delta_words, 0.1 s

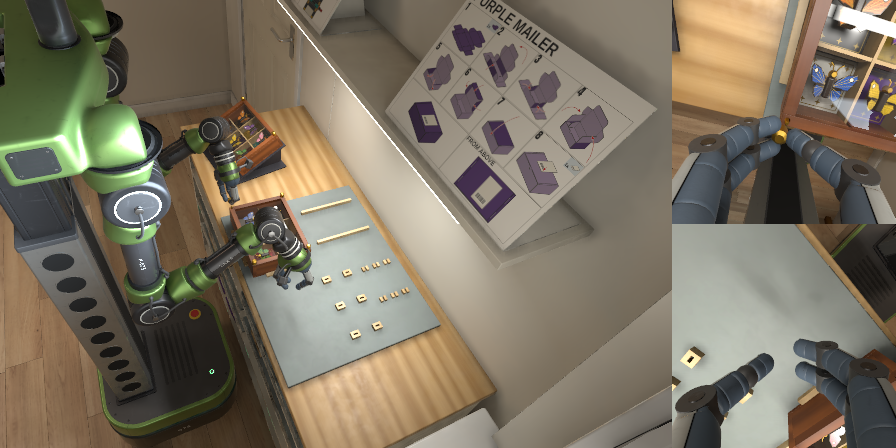R -1 1075 710, 0 100 0, -97 0 26, 18, tips 0 -18 145, 12 17 147, -12 17 147. L -220 1062 1010, 0 100 0, 57 1 -82, 4, tips 0 10 145, 12 -11 147, -12 -10 147. Base. Camera 1982, 8 75 66, 99 -11 0

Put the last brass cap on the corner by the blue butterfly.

R right 0 close 1t500500500i500501500m500500500 L right 4 down 8 near 5 close 4t500496499i500503499m500504498 B500500500
